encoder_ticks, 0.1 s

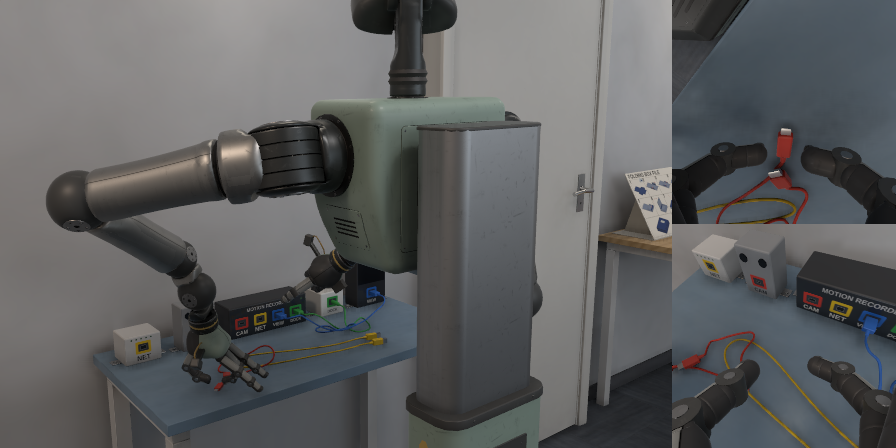R joints -5 19 -20 125 -29 -55 122, 515 -54 935, 68 41 -61, 51 -86 0, 38, tips 0 -29 145, 23 100 131, 0 27 146, -23 100 132. L joints 78 49 -117 110 -41 -20 4, 450 187 799, 16 -22 -96, 74 67 -3, 24, tips 0 22 129, 23 -102 129, 0 -20 131, -23 -101 130. Torso joints 799. Base. Camera -818 795 1423, 79 -58 -20, -59 -80 -1
1992,2262,1821,3470,1721,1422,3439,38,0,-29,145,23,100,131,0,27,146,-23,100,132,2931,2609,717,3302,1582,1824,2094,24,0,22,129,23,-102,129,0,-20,131,-23,-101,130,799,0,0,2048

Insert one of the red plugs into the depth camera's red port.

2009,2224,1759,3469,1744,1395,3396,38,0,-29,144,23,104,128,0,27,146,-23,104,128,2931,2609,717,3302,1582,1824,2094,24,0,21,129,23,-102,129,0,-20,130,-23,-103,129,799,0,0,2048
